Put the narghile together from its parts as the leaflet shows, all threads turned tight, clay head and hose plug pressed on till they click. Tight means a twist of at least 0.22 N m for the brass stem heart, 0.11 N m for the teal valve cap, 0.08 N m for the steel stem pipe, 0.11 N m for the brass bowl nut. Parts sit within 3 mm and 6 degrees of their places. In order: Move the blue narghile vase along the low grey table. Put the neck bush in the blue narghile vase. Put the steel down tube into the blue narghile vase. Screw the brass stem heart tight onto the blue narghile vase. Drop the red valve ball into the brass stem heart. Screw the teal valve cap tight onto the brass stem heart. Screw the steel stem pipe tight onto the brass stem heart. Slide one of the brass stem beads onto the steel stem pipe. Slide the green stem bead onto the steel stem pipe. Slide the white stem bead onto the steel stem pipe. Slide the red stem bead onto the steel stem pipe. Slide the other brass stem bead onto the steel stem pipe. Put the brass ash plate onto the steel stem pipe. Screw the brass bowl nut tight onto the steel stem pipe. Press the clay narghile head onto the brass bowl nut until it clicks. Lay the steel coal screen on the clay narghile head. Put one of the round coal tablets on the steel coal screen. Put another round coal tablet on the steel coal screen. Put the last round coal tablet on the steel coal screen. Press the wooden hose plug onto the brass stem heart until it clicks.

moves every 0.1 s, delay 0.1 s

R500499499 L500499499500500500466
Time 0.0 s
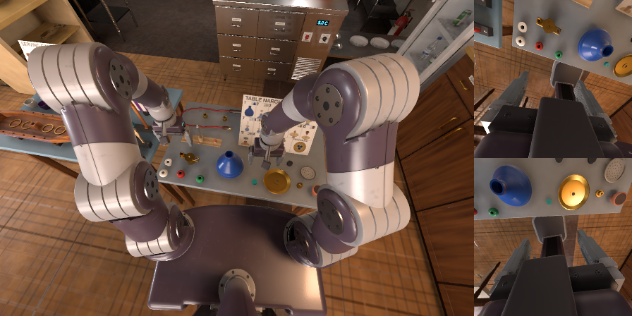C561 R529655328500600500600500495094e539541291 L442649347500600499600500496094e450542300

R506498500500501500500 L505503500
R514495501501502500500 L512508502
R525492502502505499500 L522516505
R536488504503507499500 L532523506
R544486506503508499500 L538528508
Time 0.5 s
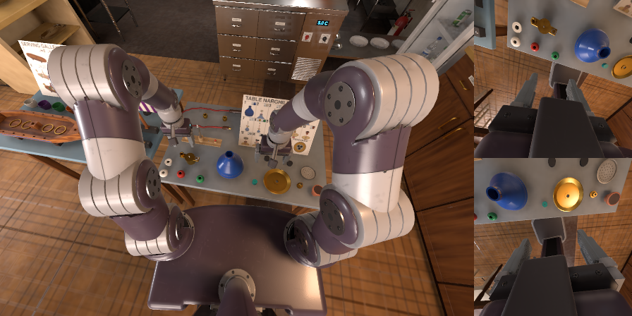C561 R539652330500600503599500488094e545539288 L451656349499600499600501496060e454546306

R548484506503509498500 L541531509
R551483506503509498500 L543533509
R551483506503509498500 L543533509
R550484506503510498500 L542532510
R551484506504510498500 L542533510
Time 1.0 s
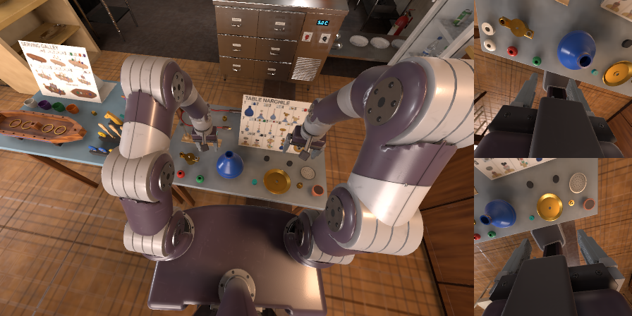C561 R562644333502600507596500473094e552536283 L471672354499600499600501496060e464556316

R547485505504509498500 L540531509
R541486504503508498500 L536527507
R532489504502506498500 L528521505
R522492502501504498500 L519514504
R511495501 L510507503
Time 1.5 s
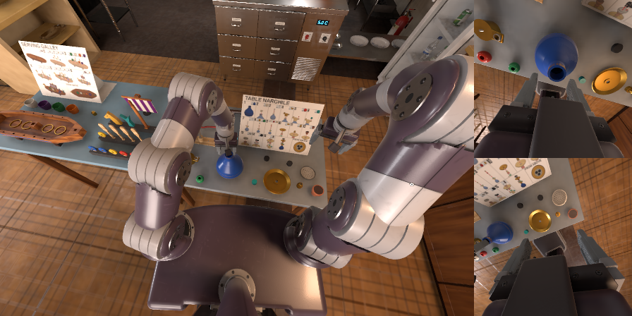C561 R584637335505599512591501459094e559536280 L490688359499600499600501496060e478572324

R503497500
L499500499501500499500
hold
hold
hold
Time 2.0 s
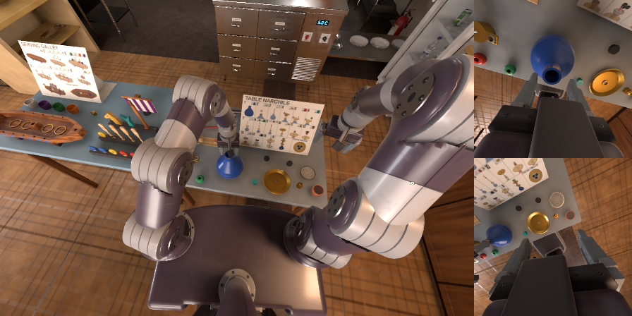C561 R585637336506599512591500459094e559536281 L491689360500600500600500496060e479573325

hold
R499499498 L499498498
hold
R499498498
hold
hold
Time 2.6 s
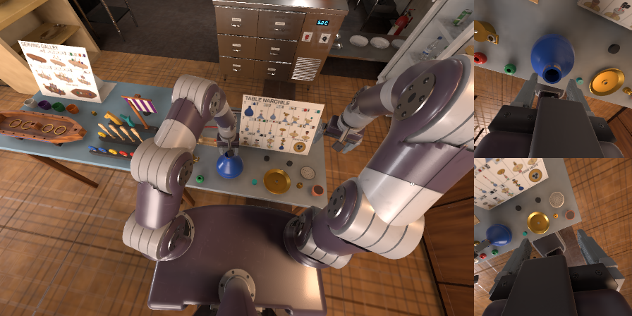C561 R585637335506599512591500459094e559535280 L491688359500600500600500496060e478572325

L498506501
L498513502
L498518501
L499519501
L499516499
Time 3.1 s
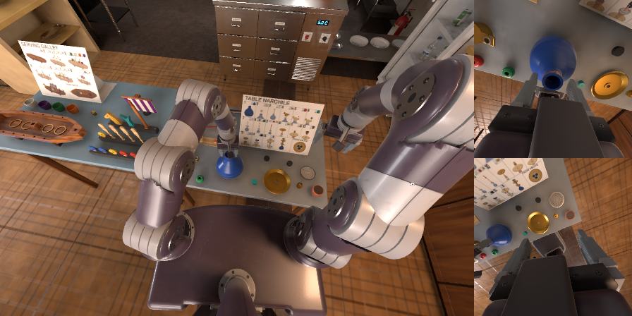C561 R585637335506599512591500459094e559535280 L490695360500600500600500496060e479576327

L499512499
L499506499
L499502499
hold
L500499499500500500460
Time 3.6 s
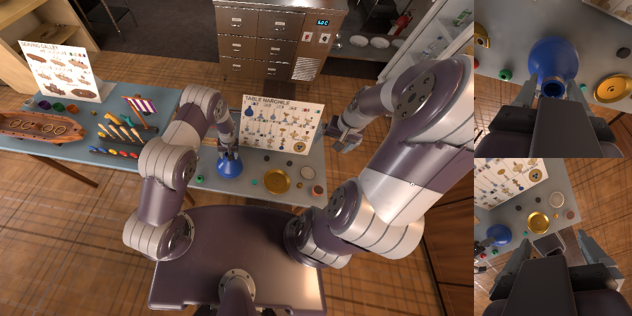C561 R585637335506599512591500459094e559535280 L490699360500600500600500496060e479581329

L500499499500500500460
L499499499500500499460
L499499499500500499490
L499497499500500500490
L500488499500500500490
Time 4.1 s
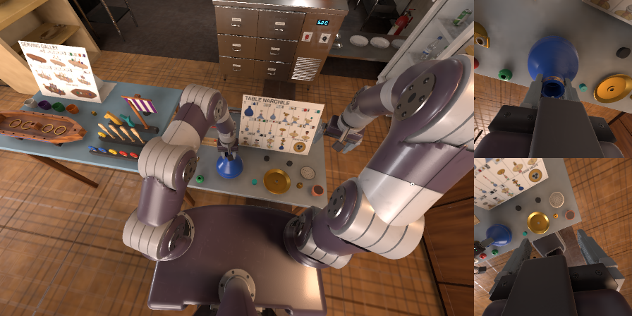C561 R585637335506599512591500459094e559535280 L490699360500600500600500496041e479581328

L503478498
L518474494501500499500
L533473488
L540480485
L540489486
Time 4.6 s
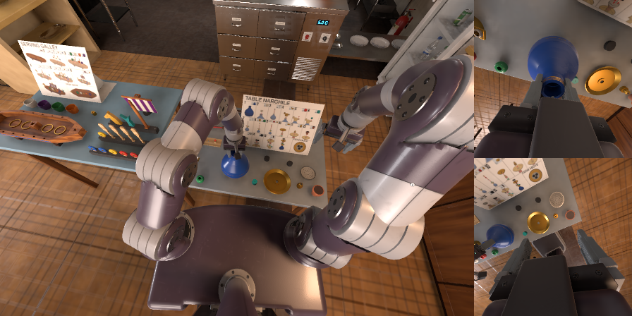C561 R585637335506599512591500459094e559535280 L500690356500600499600500496041e483574324

L531494489
L521494492
R498499499 L510495496
hold
L500495499
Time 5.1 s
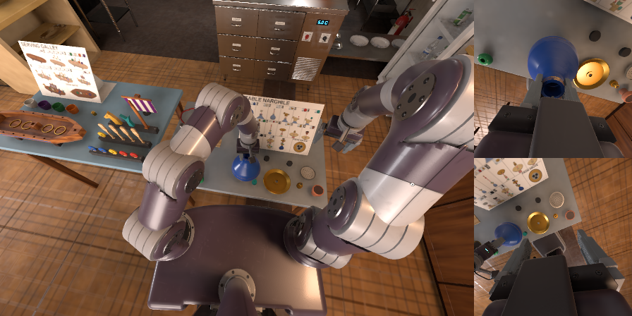C561 R585637335506599512591500459094e559535280 L512689352500600500600500496041e491574319

L500495499
hold
hold
B504502500
B515508500
B528515500
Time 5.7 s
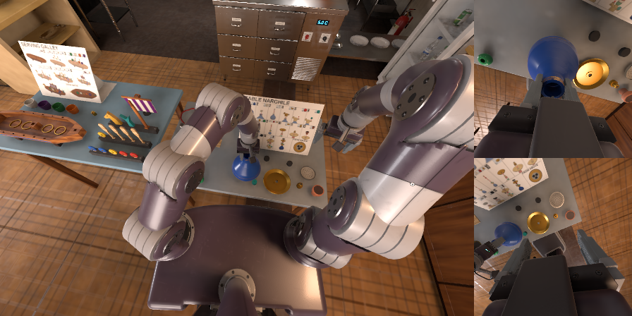C561 R585637335506599512591500459094e559535281 L512689352500600500600500496041e491574320

R496500504500500500500 B538519500
B539519500
B532517500
B519510500
hold
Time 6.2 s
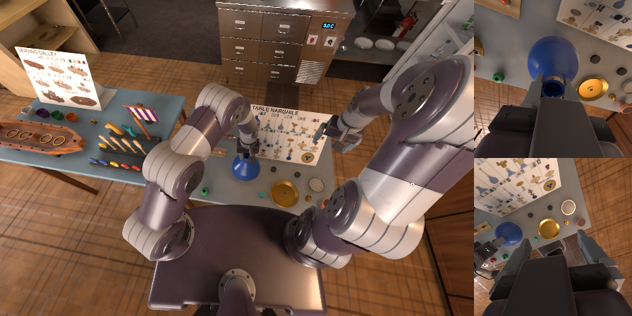C562 R585637334506599512591500459094e560535278 L513689351500600500600500496041e492574316

hold
hold
hold
hold
hold
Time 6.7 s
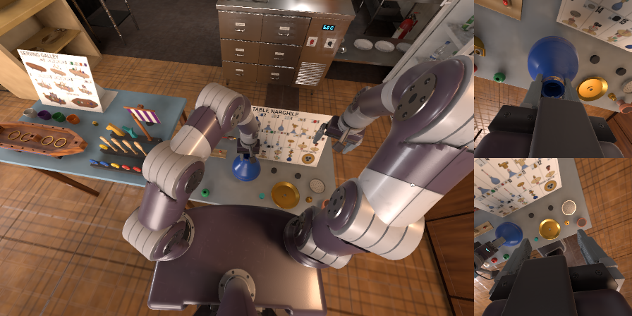C561 R585637336505599513591500459094e559535281 L512688353500600500600500496041e491574320

hold
hold
hold
hold
L499504500
